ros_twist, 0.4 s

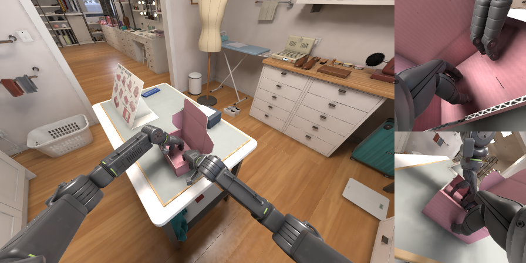R 519 41 850, 26 16 -95, 80 51 30, 35, tips 12 18 104, 18 65 105, 3 66 105, -10 65 102, -24 63 92. L 609 106 824, -1 1 -100, -68 74 2, 42, tips 13 -12 105, 17 -67 105, 4 -66 105, -11 -67 102, -23 -68 92. Base. Head 0 43. Camera 135 0 1403, 74 0 -68, 0 -100 0

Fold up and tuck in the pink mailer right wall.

right_twist: {linear: {x: -0.007, y: -0.005, z: -0.007}, angular: {x: -0.09, y: 0.13, z: 0.00}}
right_gripper: {position: 0.013}
right_thumb: {thumb_x: 0.005, thumb_y: 0.015, thumb_z: -0.002}
right_index: {index_x: -0.002, index_y: -0.009, index_z: -0.001}
right_middle: {middle_x: 0.000, middle_y: -0.009, middle_z: -0.002}
right_ring: {ring_x: 0.000, ring_y: -0.003, ring_z: -0.002}
right_little: {little_x: 0.000, little_y: -0.007, little_z: 0.000}
left_twist: {linear: {x: 0.000, y: 0.000, z: 0.000}, angular: {x: 0.00, y: 0.00, z: 0.00}}
left_gripper: {position: 0.042}
left_thumb: {thumb_x: 0.000, thumb_y: 0.000, thumb_z: 0.000}
left_index: {index_x: 0.003, index_y: 0.002, index_z: -0.001}
left_middle: {middle_x: 0.000, middle_y: 0.000, middle_z: 0.000}
left_ring: {ring_x: 0.000, ring_y: 0.000, ring_z: 0.000}
left_little: {little_x: 0.000, little_y: 0.000, little_z: 0.000}
cmd_vel: {linear: {x: 0.000, y: 0.000}, angular: {z: 0.000}}
head: {pan: 0.00, tilt: 0.00}
